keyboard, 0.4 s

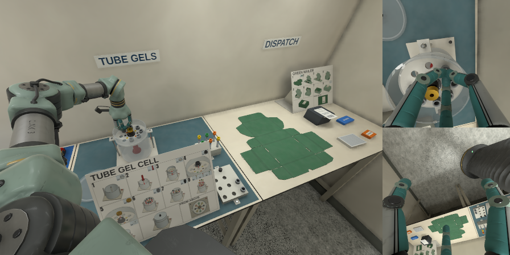R 542 205 -93, 0 100 0, -84 0 54, 142, tips 0 -82 147, 71 41 147, -71 41 147. L -348 523 622, -15 99 8, -65 -16 74, 0, tips 0 6 146, 6 -1 146, -4 -3 145. Base. Head 33 40. Camera 1550, 0 64 77, 100 0 0

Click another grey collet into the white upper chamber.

R> a2 r1 w3 L> d2 r41 w3 z43 thumb 0 5 4 index 5 -3 6 middle -5 -3 6
